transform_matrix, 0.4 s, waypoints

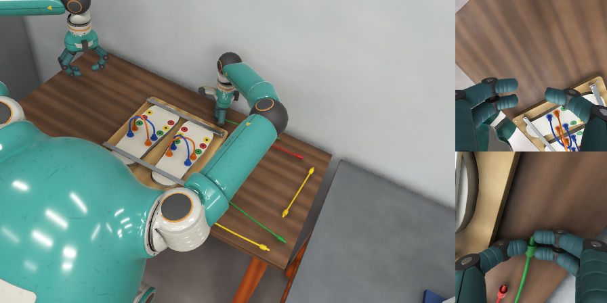R 626 -94 780, -1 -2 -100, 90 43 -2, 6, tips 0 -13 129, 12 11 130, -12 10 130. L 432 278 934, 0 0 -100, 81 -58 -1, 32, tips 0 25 130, 12 -24 130, -12 -23 130. Base. Camera -280 -398 1752, 62 17 -76, 43 -89 15
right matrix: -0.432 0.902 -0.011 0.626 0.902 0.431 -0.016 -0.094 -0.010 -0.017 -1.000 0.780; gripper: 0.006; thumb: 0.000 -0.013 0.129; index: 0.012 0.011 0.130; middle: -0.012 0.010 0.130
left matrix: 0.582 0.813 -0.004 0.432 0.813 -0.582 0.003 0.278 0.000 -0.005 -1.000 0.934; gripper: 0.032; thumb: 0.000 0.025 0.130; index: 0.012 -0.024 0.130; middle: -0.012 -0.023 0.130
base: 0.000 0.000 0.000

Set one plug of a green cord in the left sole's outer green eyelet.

right matrix: -0.432 0.902 -0.011 0.616 0.902 0.432 -0.016 -0.098 -0.010 -0.017 -1.000 0.820; gripper: 0.000; thumb: 0.000 -0.007 0.126; index: 0.012 0.007 0.129; middle: -0.012 0.006 0.128
left matrix: 0.572 0.820 0.005 0.446 0.820 -0.572 0.031 0.249 0.028 -0.014 -0.999 0.932; gripper: 0.042; thumb: 0.000 0.030 0.129; index: 0.012 -0.029 0.130; middle: -0.012 -0.029 0.130
